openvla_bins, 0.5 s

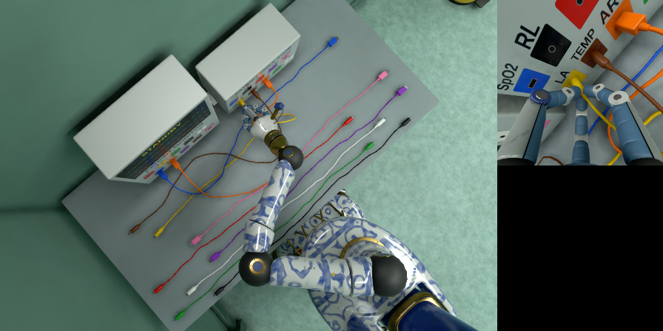R -6 -186 1233, -51 -66 55, 42 37 83, 4, tips 0 -7 143, 8 9 146, -7 8 145. Base. Camera 1274, 0 -8 -100

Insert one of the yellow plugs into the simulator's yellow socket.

129 127 127 109 103 129 24 128 128 128 128 128 128 128 128 128 128 128 128
